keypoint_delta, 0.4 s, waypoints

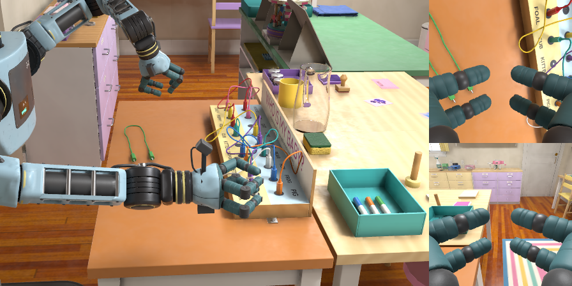R 102 471 837, 100 0 9, 9 -1 -100, 19, tips 19 -18 109, 19 18 109, -19 18 109, -19 -18 109. L -124 513 1441, 33 91 26, 94 -30 -15, 19, tips 19 17 109, 19 -18 109, -19 -18 109, -19 18 109. Base. Camera 696, 1 42 91, 100 -2 0

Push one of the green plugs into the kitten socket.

R500500500501500496500500505t500500500i500500500m500500500r500499500 L486528494436531463424512432t500500500i500499500m500500500r500500499 B500500500
